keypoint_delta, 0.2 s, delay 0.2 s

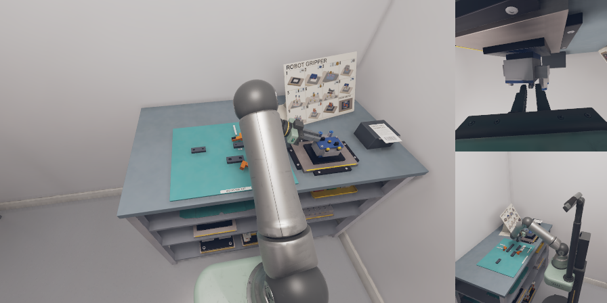R 365 559 571, 97 21 -13, 13 2 99, 16. Base. Head -9 49. Camera 660, 0 75 66, 100 0 0

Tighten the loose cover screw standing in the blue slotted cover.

R501461500485547502482552502 B500500500 E499500
